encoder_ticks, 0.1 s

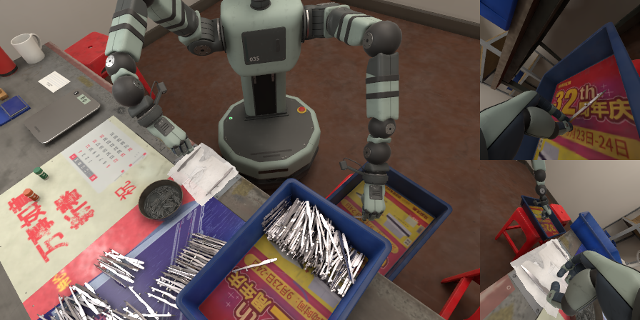R joints 154 21 -8 90 -26 -45 -47, 533 -259 752, -5 -1 -100, 64 77 -4, 4, tips 14 28 91, 15 51 92, 6 37 62, -9 34 55. L joints 113 16 7 79 -6 9 -25, 659 238 504, 15 -2 -99, -97 17 -15, 0, tips 13 -31 105, 14 -42 105, 5 -38 52, -9 -36 47. Torso joints 371. Camera 1034 -54 1348, -60 -7 -80, 4 99 -12
3803,2287,1959,3073,1757,1536,1509,4,14,28,91,15,51,92,6,37,62,-9,34,55,3330,2226,2128,2946,1978,2150,1764,0,13,-31,105,14,-42,105,5,-38,52,-9,-36,47,371

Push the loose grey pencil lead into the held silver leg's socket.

3795,2298,1953,3073,1748,1557,1487,4,14,28,91,15,51,92,6,37,62,-9,34,56,3289,2224,2130,2919,1968,2164,1762,0,16,-44,101,15,-36,102,5,-38,52,-9,-36,47,371
